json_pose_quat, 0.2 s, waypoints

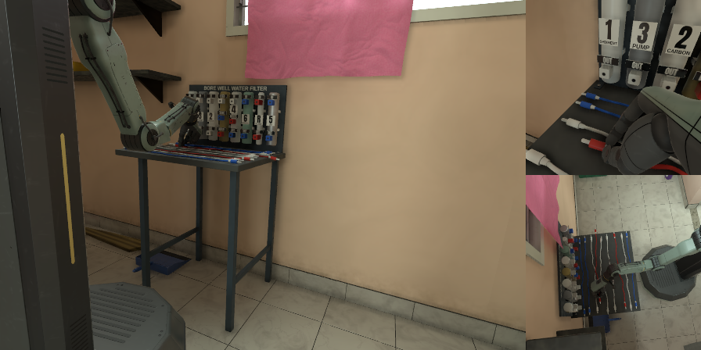R 732 97 739, 7 51 -86, 99 -13 0, 0, tips 20 46 147, 22 66 149, 8 52 88, -13 48 79. Base. Camera -565 -648 887, 95 23 -20, 24 -97 5
{"arm": {"position": [0.732, 0.097, 0.739], "rotation": [0.177, -0.726, -0.634, -0.202], "gripper": 0.000, "thumb": [0.020, 0.046, 0.147], "index": [0.022, 0.066, 0.149], "middle": [0.008, 0.052, 0.088], "ring": [-0.013, 0.048, 0.079]}, "base": [0.000, 0.000, 0.000]}

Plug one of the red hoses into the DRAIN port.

{"arm": {"position": [0.732, 0.121, 0.738], "rotation": [0.179, -0.718, -0.642, -0.200], "thumb": [0.020, 0.048, 0.147], "index": [0.022, 0.062, 0.148], "middle": [0.008, 0.052, 0.085], "ring": [-0.013, 0.049, 0.077]}}
